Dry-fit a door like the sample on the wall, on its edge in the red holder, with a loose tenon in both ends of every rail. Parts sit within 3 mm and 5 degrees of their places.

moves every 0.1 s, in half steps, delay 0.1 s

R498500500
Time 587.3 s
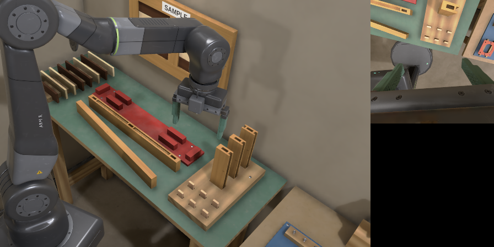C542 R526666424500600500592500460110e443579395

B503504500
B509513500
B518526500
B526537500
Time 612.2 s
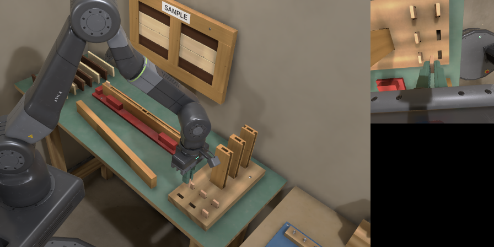C542 R523724436500600499433500426007e462595436

R454488596
R454492596
R454492596
R454492596
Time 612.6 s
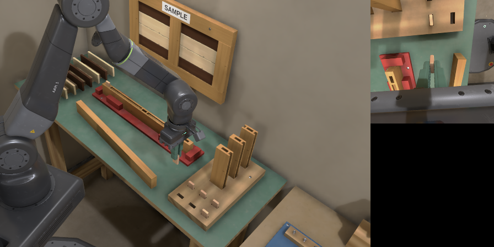C542 R513722456500600499433500426007e454592445

R454494596
R454494596
R453492598
R453492598
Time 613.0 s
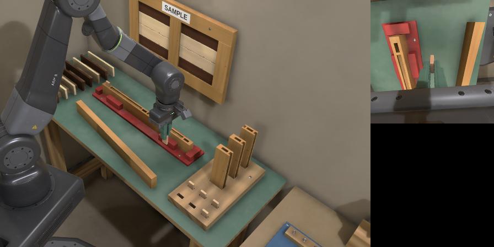C542 R504721477500600499433500426007e448592454

R454492596
R454494596
R454496596
R454498596
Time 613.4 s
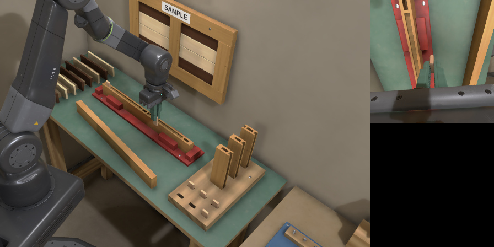C542 R494720498500600499433500426007e442593463

R454504594
R457510586
R469520566
R481524539
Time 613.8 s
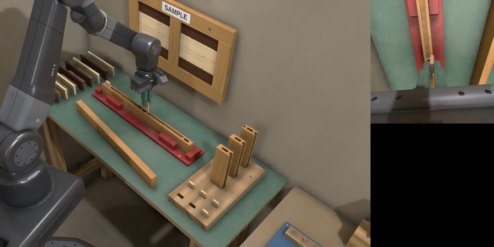C542 R486722516500600499433500426007e439597472

R489516516
R495504503
hold
hold
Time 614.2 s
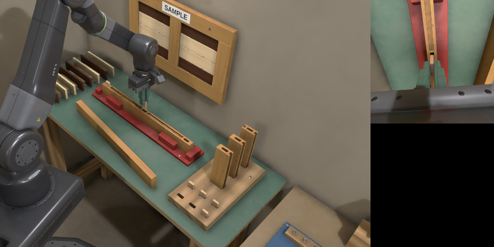C542 R485724518500600500433500426007e439598474

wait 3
R501500496
hold
hold
R498498500
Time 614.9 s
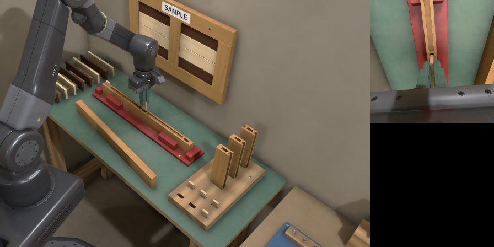C542 R485724518500600500433500426007e439598474

hold
R498500500
R498506498
R498510498
R498512500
R500516500
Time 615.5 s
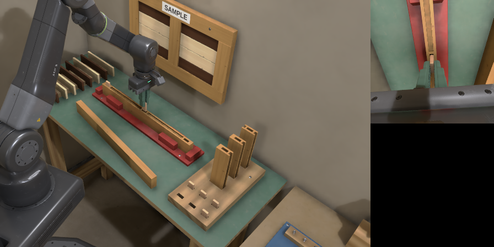C542 R485726518500600500433500426007e440599475

R500522500
R498524498
R498520498
R498512498
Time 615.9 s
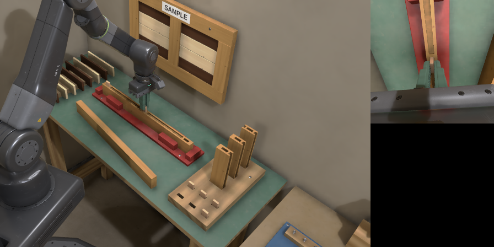C542 R485731518500600500433500426007e441601478

hold
hold
R498502498500500500523
hold
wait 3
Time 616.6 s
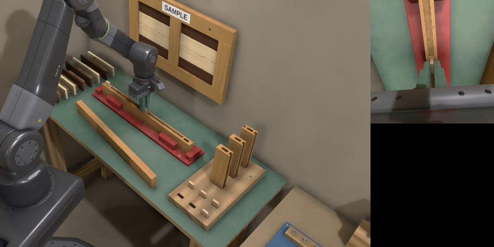C542 R485732518500600500433500426007e441601478

hold
hold
hold
hold
hold
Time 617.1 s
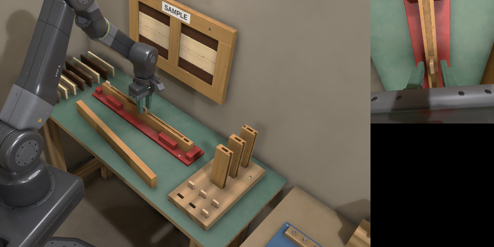C542 R485732518500600500433500426030e441602478

R501474496
R507452485
R522452453
R537468423
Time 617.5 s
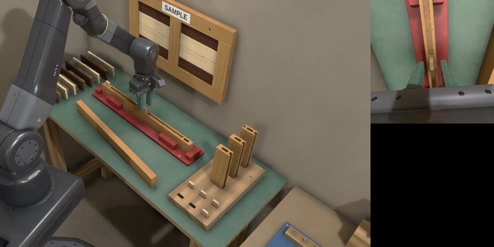C542 R487725514500600500433500426030e440597472

R546482406
R549492403
R549498403
R549500403
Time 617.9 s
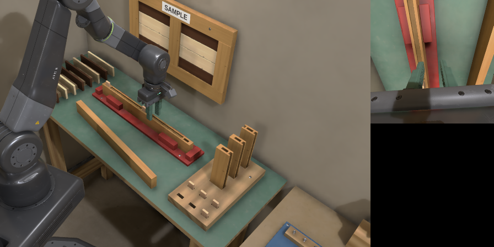C542 R497723494500600501433500426030e445594462

R549502401
R549502401
R549502403
R547502402
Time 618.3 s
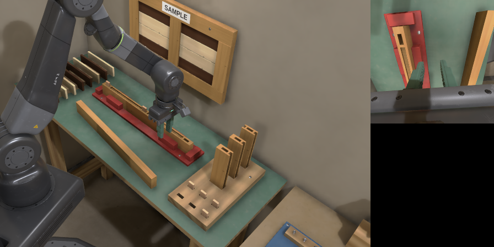C542 R508723473500600501433500426030e452593453

R547502402
R547502402
R549502403
R549502403
